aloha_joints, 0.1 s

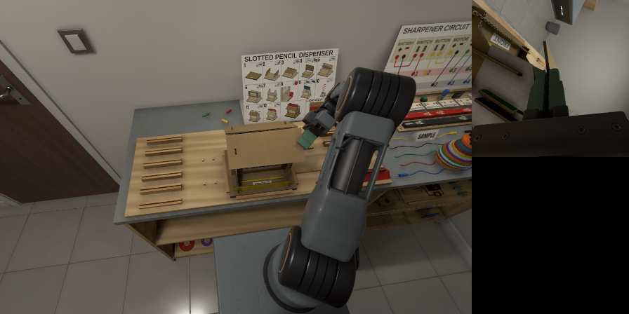R joints 29 44 89 22 108 83, 406 -116 216, -55 71 -44, -57 6 82, 3. Torso joints 586. Base. Head -8 55. Camera 11 156 753, 57 -8 -82, -14 -99 0
[0.507, 0.764, 1.553, 0.384, 1.886, 1.453, 0.03, 0.586, 0.000, 0.000, 0.000, -0.141, 0.959]

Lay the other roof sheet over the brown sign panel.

[0.510, 0.775, 1.541, 0.383, 1.887, 1.453, 0.00, 0.586, 0.000, 0.000, 0.000, -0.142, 0.959]
